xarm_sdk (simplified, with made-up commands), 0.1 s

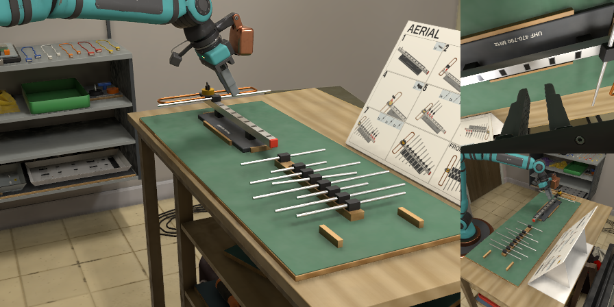R 770 250 117, 44 -2 -90, 5 100 1, 21. Base. Camera 145 -1099 502, 39 85 -35, 91 -42 -3
arm.set_servo_cartesian([770.1, 249.7, 117.0, 179.7, 26.3, 177.1])
arm.set_gripper_position(163)
base.move(0.0, 0.0, 0.0)

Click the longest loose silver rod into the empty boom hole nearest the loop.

arm.set_servo_cartesian([766.2, 171.7, 117.5, 179.9, 26.3, 177.2])
base.move(0.1, 0.1, 0.0)
